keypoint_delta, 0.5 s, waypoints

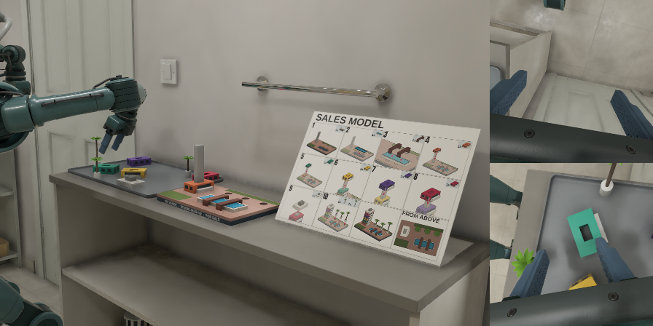R -444 319 1710, -46 87 16, 34 1 94, 62. L -783 230 1812, 0 100 0, -74 0 68, 110. Base. Camera 1216, 0 21 98, 100 -2 0

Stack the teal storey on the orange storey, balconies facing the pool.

R496536537504499483483498490 L500500500500501499500501499 B500500500
